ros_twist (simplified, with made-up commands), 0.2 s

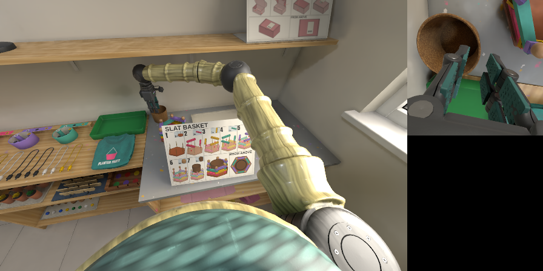R 917 20 133, 8 -3 -100, -94 32 -9, 28. Base. Head -20 47. Camera 125 -28 656, 64 -23 -73, -34 -94 0

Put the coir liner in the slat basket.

twist: {linear: {x: 0.001, y: 0.000, z: -0.106}, angular: {x: 0.00, y: 0.00, z: 0.00}}
gripper: {position: 0.028}
cmd_vel: {linear: {x: 0.000, y: 0.000}, angular: {z: 0.00}}
head: {pan: 0.00, tilt: 0.00}
